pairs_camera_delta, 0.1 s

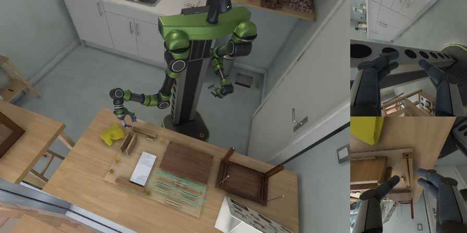R -306 48 1291, 42 63 65, 32 -78 54, 37, tips 0 -27 145, 12 26 147, -12 26 146. L 325 -239 1652, -51 -34 79, 40 72 57, 41, tips 0 30 146, 12 -29 146, -12 -29 147. Base. Camera 2038, 6 -55 -83

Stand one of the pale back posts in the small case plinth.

R: position x=+1 y=+6 z=+9 rotation rx=+0.3 ry=-0.2 rz=+0.4 grip=+1 thumb thumb_x=+0 thumb_y=+1 thumb_z=+0 index index_x=+0 index_y=+0 index_z=+0 middle middle_x=+0 middle_y=-1 middle_z=+0 | L: position x=+0 y=+0 z=+0 rotation rx=+0.1 ry=+0.0 rz=+0.0 grip=-1 thumb thumb_x=+0 thumb_y=+0 thumb_z=+0 index index_x=+0 index_y=+0 index_z=+0 middle middle_x=+0 middle_y=+0 middle_z=+0 | base forward=+0 left=+0 turn_left=+0.0
